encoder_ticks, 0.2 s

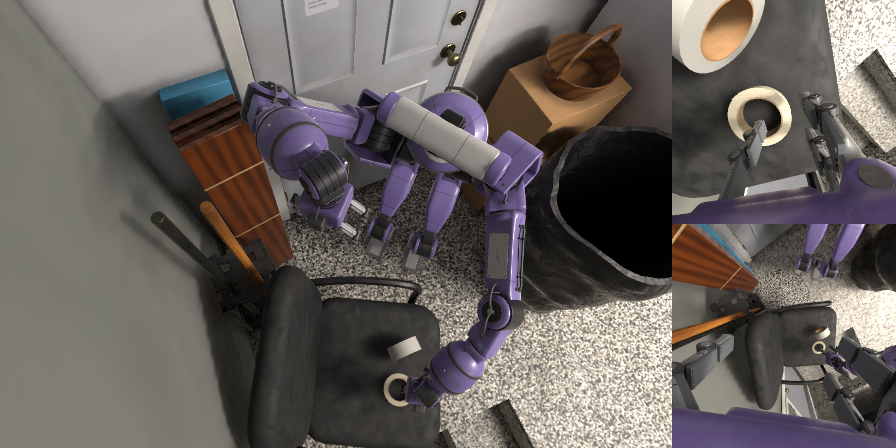R joints 169 79 -94 94 -48 115 -123, 469 -185 1275, -5 0 -100, 0 100 0, 128. L joints 105 44 -115 51 -64 48 -145, 701 222 587, 0 0 -100, -20 98 0, 55. Torso joints 345. Camera 795 -34 2164, -34 -14 -93, -38 93 0
3970,2943,984,3118,1501,3361,645,128,3238,2544,734,2625,1315,2595,402,55,345

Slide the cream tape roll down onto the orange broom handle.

3970,2942,984,3118,1501,3361,644,128,3228,2535,739,2607,1318,2595,393,55,345
